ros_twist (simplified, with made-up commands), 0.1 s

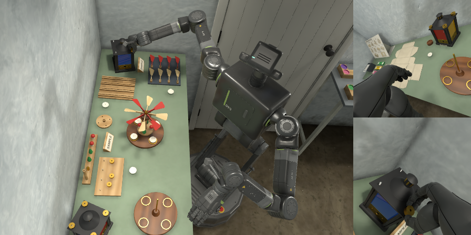R 72 -777 177, -2 -11 -99, -25 -96 11, 16, tips 14 32 123, 24 63 125, 6 62 125, -10 40 63, -21 39 57. L 483 203 287, 0 0 -100, -100 0 0, 96, tips 15 12 123, 21 -106 124, 4 -106 125, -13 -107 122, -28 -104 102. Base. Camera 939 374 1521, -45 -37 -81, -74 67 10

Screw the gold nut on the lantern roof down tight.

right_twist: {linear: {x: 0.001, y: -0.005, z: -0.002}, angular: {x: -0.01, y: 0.00, z: -1.87}}
right_gripper: {position: 0.001}
right_thumb: {thumb_x: 0.000, thumb_y: 0.000, thumb_z: 0.000}
right_index: {index_x: 0.000, index_y: 0.000, index_z: 0.000}
right_middle: {middle_x: 0.000, middle_y: 0.000, middle_z: 0.000}
right_ring: {ring_x: 0.000, ring_y: 0.000, ring_z: 0.000}
right_little: {little_x: 0.000, little_y: 0.000, little_z: 0.000}
left_twist: {linear: {x: 0.004, y: -0.002, z: -0.001}, angular: {x: 0.00, y: 0.00, z: 0.00}}
left_gripper: {position: 0.096}
left_thumb: {thumb_x: 0.000, thumb_y: 0.000, thumb_z: 0.000}
left_index: {index_x: 0.000, index_y: 0.000, index_z: 0.000}
left_middle: {middle_x: 0.000, middle_y: 0.000, middle_z: 0.000}
left_ring: {ring_x: 0.000, ring_y: 0.000, ring_z: 0.000}
left_little: {little_x: 0.000, little_y: 0.000, little_z: 0.000}
cmd_vel: {linear: {x: 0.000, y: 0.000}, angular: {z: 0.00}}
